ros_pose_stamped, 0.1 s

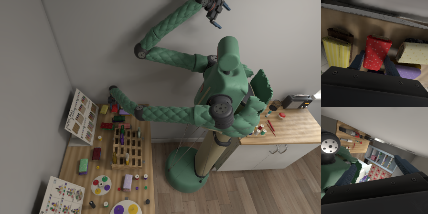R 114 -293 965, -82 -22 -52, -30 -60 74, 110. L 867 -197 33, -2 19 -98, -100 -10 0, 55. Base. Camera 485 949 1462, -3 -65 -76, -99 -7 10
right_pose: {position: {x: 0.1136, y: -0.2930, z: 0.9647}, orientation: {x: 0.807, y: -0.331, z: -0.389, w: 0.298}}
right_gripper: {position: 0.1100}
left_pose: {position: {x: 0.8668, y: -0.1973, z: 0.0325}, orientation: {x: -0.738, y: 0.668, z: 0.072, w: 0.065}}
left_gripper: {position: 0.0548}
base: {forward: 0.0000, left: 0.0000, turn_left: 0.000}

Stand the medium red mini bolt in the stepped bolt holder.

right_pose: {position: {x: 0.1134, y: -0.2924, z: 0.9649}, orientation: {x: 0.807, y: -0.331, z: -0.389, w: 0.298}}
left_pose: {position: {x: 0.8529, y: -0.1861, z: 0.0774}, orientation: {x: -0.745, y: 0.661, z: 0.064, w: 0.066}}
left_gripper: {position: 0.0449}
base: {forward: 0.0000, left: -0.0001, turn_left: 0.000}
